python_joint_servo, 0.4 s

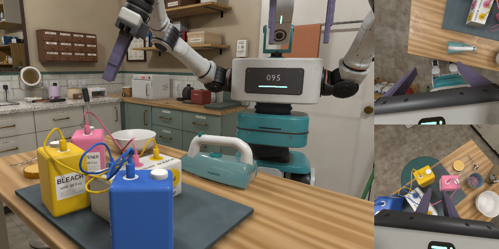R joints 124 27 -107 49 87 -106 -102, 601 -380 1197, 18 -39 -91, -91 -42 1, 32. L joints 144 15 -96 68 138 -115 62, 366 72 1297, 0 0 -100, 0 -100 0, 128. Torso joints 344. Base. Camera 1211 70 1224, -91 -35 -21, -36 93 1
right.servo_j([2.171, 0.474, -1.868, 0.858, 1.526, -1.855, -1.778])
right.gripper.move(0.032)
left.servo_j([2.516, 0.256, -1.671, 1.189, 2.412, -2.011, 1.086])
left.gripper.move(0.128)
torso.move(0.344)
base.move(0.000, 0.000, 0.000)

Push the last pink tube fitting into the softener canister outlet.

finish()
